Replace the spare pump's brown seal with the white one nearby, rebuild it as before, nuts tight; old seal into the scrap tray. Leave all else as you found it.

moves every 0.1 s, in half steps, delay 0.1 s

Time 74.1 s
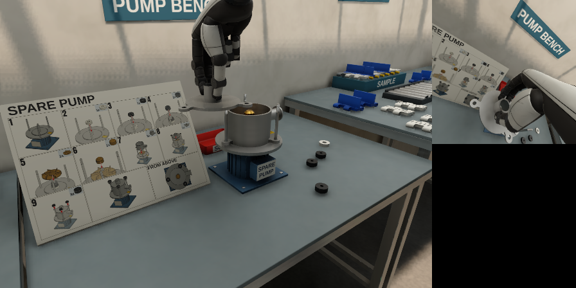C524 R496538403501600501463500593031t522539676i533591678m508592678r485561579l469559572e611441363

R436514416499490503500
R436512416498490501500
R438512417498492501500
R436512416499490503500
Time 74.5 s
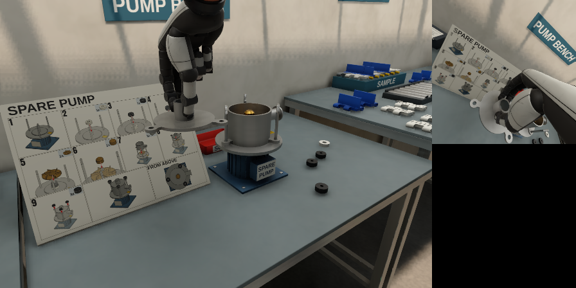C524 R482542385501600501457500590031t522539676i533591678m508592678r485561579l469559572e599447358

R436514416499490503500
R439516419499490503500
R440522420499490503500
R443534426498490501500t501523493
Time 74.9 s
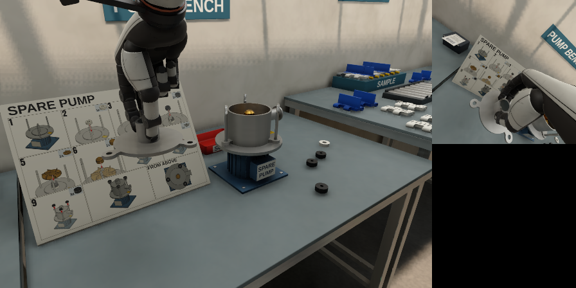C524 R468546366501600501451500587031t522539676i533591678m508592678r485561579l469559572e588456351

R448554432498488501500
R458574447499488503500
R473588464497488504500
R486598480497488504500
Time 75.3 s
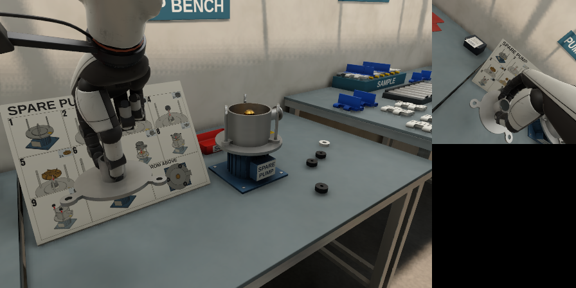C524 R456558351501600501444500583031t521540676i533591678m508592678r485561579l469559572e577469345

R496604493499490503500
R502606499499490503500
R504602503499490503500
R504590504499492503500
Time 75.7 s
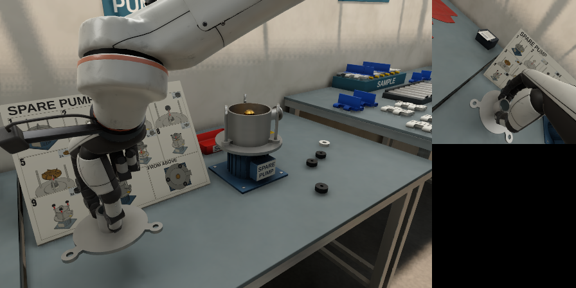C524 R454580348501600501438500578031t521540676i533591678m508592678r485561579l469559572e572477344

R506572504
R504552503
R504532503
R504520503t500514497i499493498m500493497
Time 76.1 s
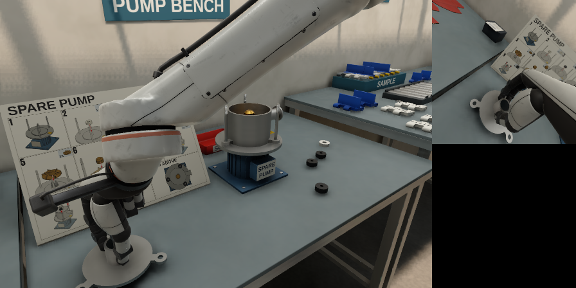C524 R454597348500600500435500576031t521540676i533591678m508592678r485561579l469559572e569483344

Rt500502500i500499500m500499500
Rt500499500i500501500m500501500
Rt500499500i500502500m500502500
Rt500499500i500502500m500502500
Rt500498500i500503500m500503500
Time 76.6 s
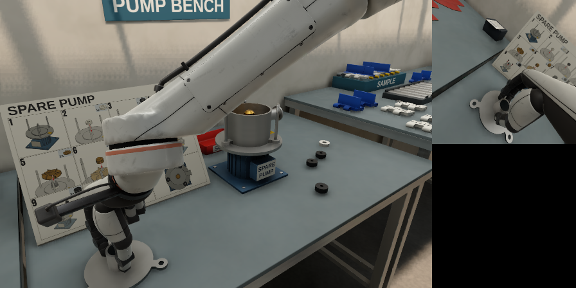C524 R454600349500600500435500576035t521537676i534593678m508594678r485561579l469559572e568484344

Rt500494500i500507500m500507500r500498503l501498503
Rt500494500m500506500r500499505l500498504
Rt500497500r501497510l500497508
Rm501501500l500499506
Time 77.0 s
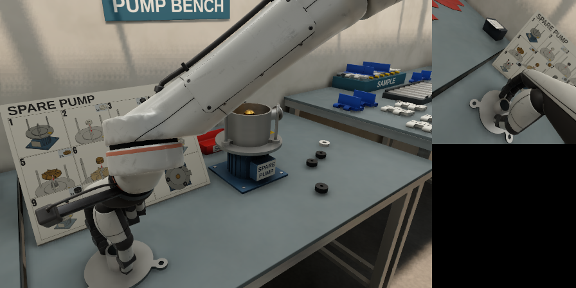C524 R454600349500600500435500576047t521532676i534600678m508601678r485560583l469557575e568484344

Ri500501500r500500505l500500503
Rr500500503l501500502
Rr500500503l501500502
Rr500499504
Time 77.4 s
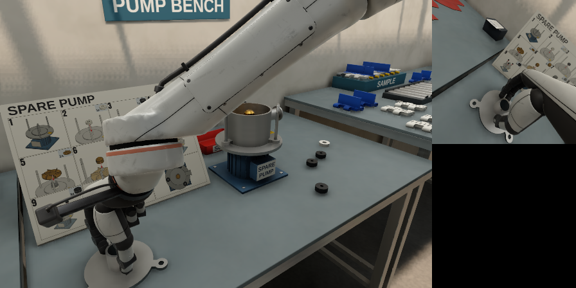C524 R454600349500600500435500576048t521532676i534601678m509601678r486558590l469556580e568484344

Rl501500502
R502494499l501500502
R502484499
R503466501l500499502
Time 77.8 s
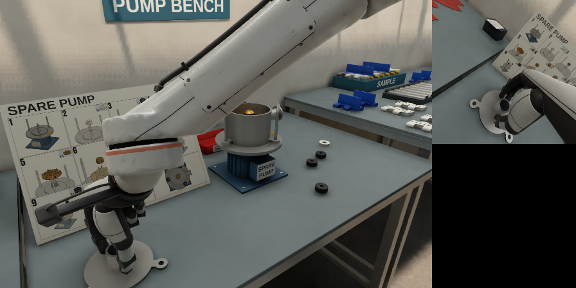C524 R454600349500600500435500576048t521532676i534601678m509601678r486557594l470556583e568484344

R503440501
R508422507t500495500i500505500m500505500
R520418521t500489500i500510500m500510500
R534424541t500484500i500515500m500515500
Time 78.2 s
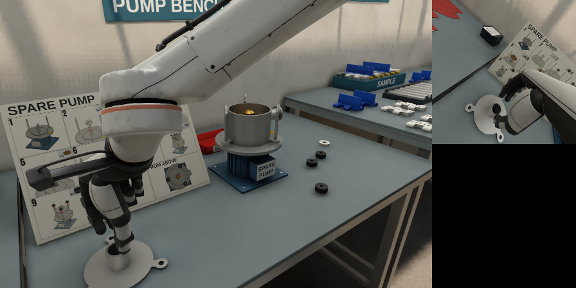C524 R455587350499600500435499576053t521530676i534604678m509604678r486557594l469555585e571478344

R547436557499502498500t500482500i500517500m500517500
R556446566t500482500i500518500m500518500
R560454571t500482500i500518500m500518500
R561454572t500482500i500517500m500517500
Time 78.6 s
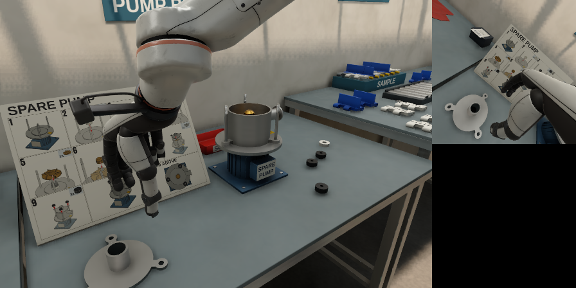C524 R464574362500600500435500576096t521508676i534625678m509625678r486557594l469555585e580464350

R561456572t501484500i500516500m500517499
R559456573502502499500t500487500i499507501m500513500
R559456573i500505500
R559456569499502498500i500503500
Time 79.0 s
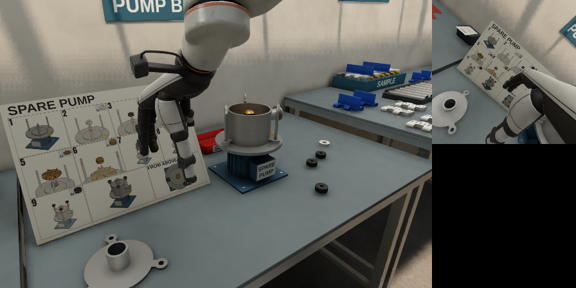C524 R477565378499600500436499577135t521488676i533643679m509645678r486557594l469555585e592452357

R560456571499504498500
R559456573
R559456573
R561456572
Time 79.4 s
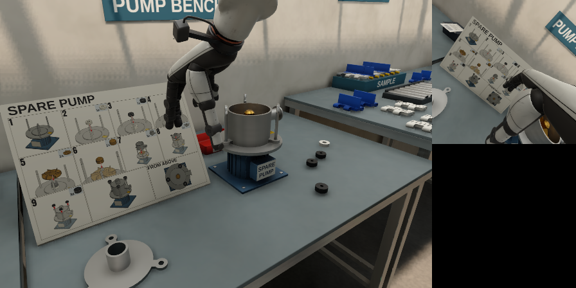C524 R489556394499600500437500578136t521487676i534646678m509646678r486557594l469555585e604444362

R560458571501502497500
R558458571
R559456573
R561456572500502500500
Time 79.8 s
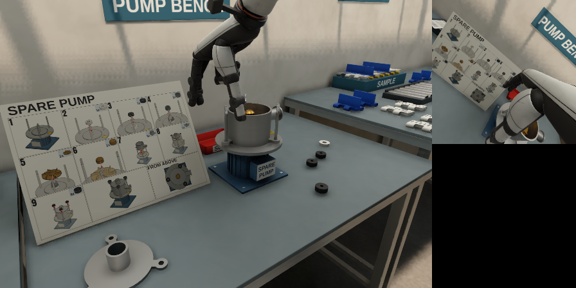C524 R501547410500600500437500578136t521487676i534646678m509646678r486557594l469555585e616439365

R561456572
R561462572502502499500
R562472574
R557492570499504498500
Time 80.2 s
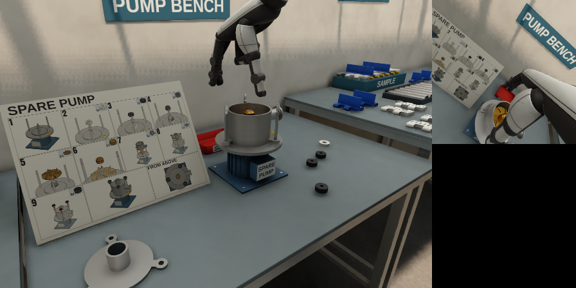C524 R514538426499600500438499579136t521487676i534646678m509646678r486557594l469555585e627436366

R546524555
R529544535502502499500
R514542515
R505524502
